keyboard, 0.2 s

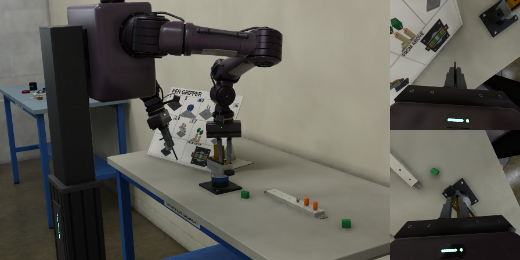R 73 508 1819, 0 100 0, -100 0 9, 15. L -115 511 2060, 33 94 -8, -22 -1 -98, 5. Base. Camera 621, -1 22 98, 100 5 0

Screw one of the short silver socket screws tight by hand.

R> d2 w1 q23 L> x4
